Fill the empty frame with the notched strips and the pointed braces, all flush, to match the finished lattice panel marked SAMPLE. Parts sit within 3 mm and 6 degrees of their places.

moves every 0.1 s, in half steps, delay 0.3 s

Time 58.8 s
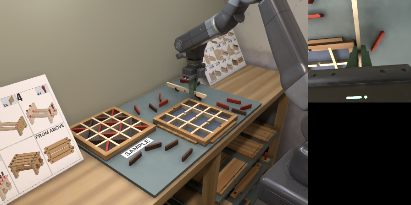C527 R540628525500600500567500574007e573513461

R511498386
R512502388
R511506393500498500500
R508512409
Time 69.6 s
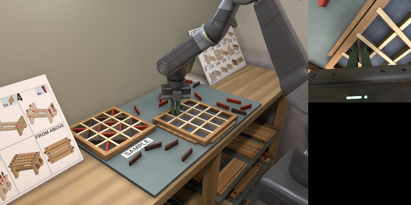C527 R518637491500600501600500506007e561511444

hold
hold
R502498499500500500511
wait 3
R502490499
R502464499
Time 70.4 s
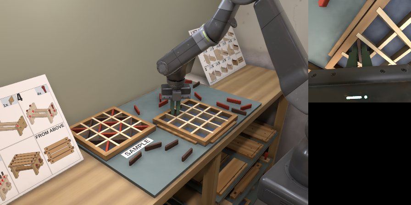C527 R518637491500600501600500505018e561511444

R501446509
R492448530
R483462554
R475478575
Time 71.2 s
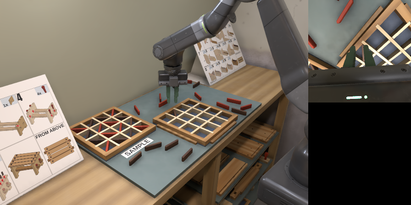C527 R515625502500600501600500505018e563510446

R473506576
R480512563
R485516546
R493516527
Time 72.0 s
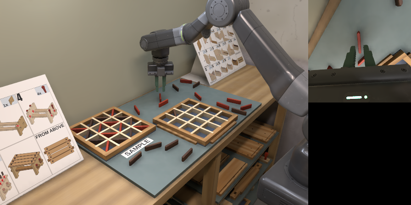C527 R504628533500600500600500504018e554530465

hold
hold
hold
R501498497
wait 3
R502514496501502502500
R504530495
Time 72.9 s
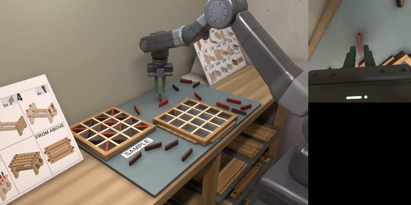C527 R504630533500600499600500504018e553531466

R502536496500502500500
R502530499
R502518499
R502508499
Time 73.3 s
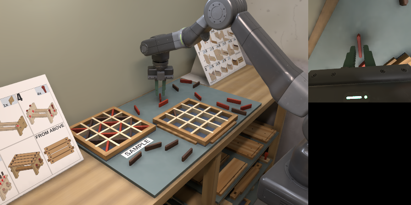C527 R504634533499600500600501503018e553531466

hold
hold
R502498499502500499482
hold
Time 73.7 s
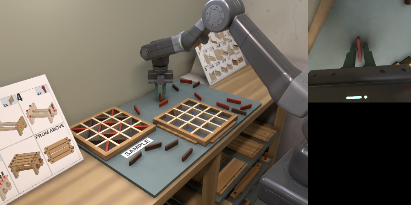C527 R504638533500600500600500502018e552534467

R501498497500500500500
hold
hold
hold
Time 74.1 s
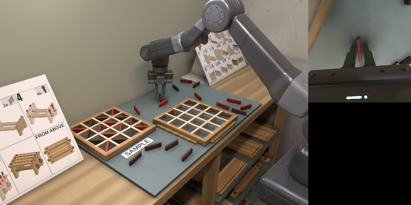C527 R504638533500600500600500502018e551534467

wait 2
R502468499
R507438496
R526434482
R549452466
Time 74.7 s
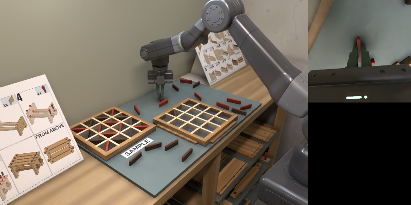C527 R504638533500600500600500502007e551534467

R572472452500498500500
R587488443
R591498441500498500500
R586504442499498498500
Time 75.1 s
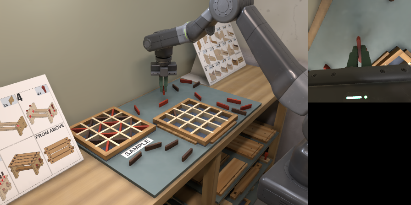C527 R509626529500600500600500502007e557524462

R572512450499498498500
R556520462500498500500
R535524477500498500500
R518522487
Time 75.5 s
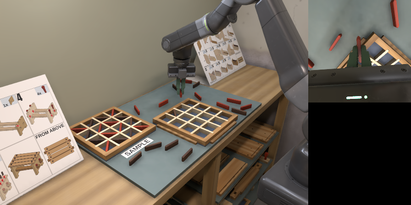C527 R528625517500600500600500504007e568511454

R508512493
R503502498
hold
hold
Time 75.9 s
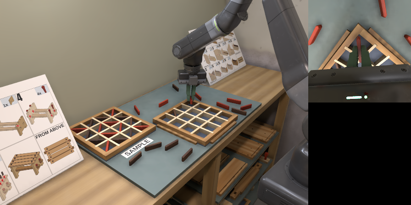C527 R536630512500600500600500505007e571509453

R500504500
R500510500500498500500
R502516499
R502518499
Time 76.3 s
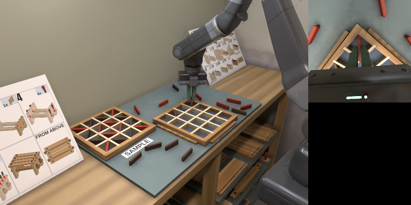C527 R536631512500600500600500505007e571509453

R502522499
R502522499
R501514497
hold
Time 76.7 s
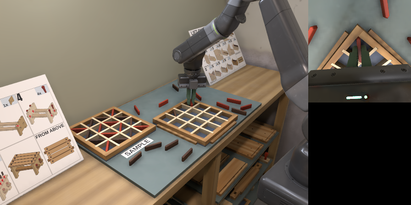C527 R536635512500600500600500506007e570510454

hold
R502498499
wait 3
R502498499500500500511
hold
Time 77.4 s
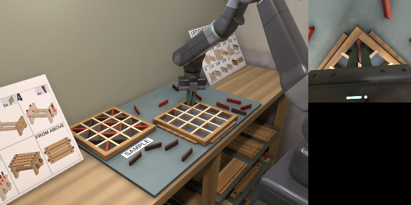C527 R536637512500600500600500506007e569512455

hold
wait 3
R501490497
R501464497
R498446508
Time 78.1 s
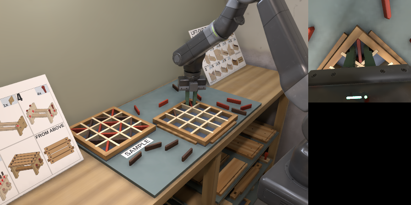C527 R536637512500600500600500506018e569512455

R491446536500496500500
R483462566500490500500
R478480588500486500500
R476490600500484500500
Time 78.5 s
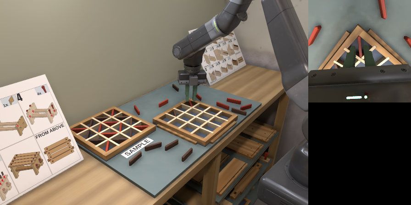C527 R536629513500600500600500506018e571509453

R475496606500482500500
R475498606500482500500
R474500601501482502500
R476504593501484502500
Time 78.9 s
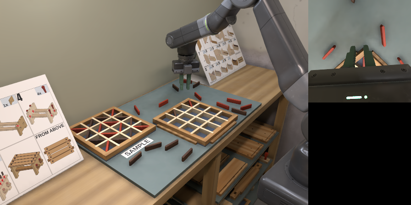C527 R531625533500600500599500517018e569516462

R482510579503482501500
R487516559503484501500
R493518535500488500500
R495516515500492500500
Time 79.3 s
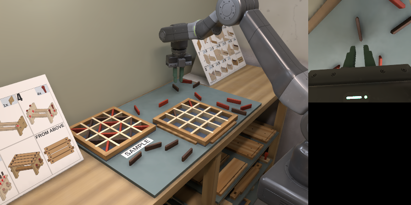C527 R525626554500600499596500530018e564531476

R498508504
hold
hold
R501516495
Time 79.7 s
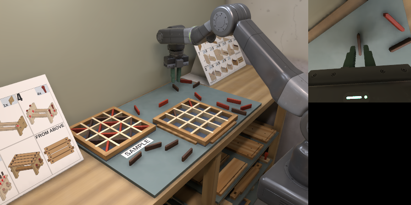C527 R524630561500600499593500538018e562541482

R502532492
R503536493
R501528497
R501518497
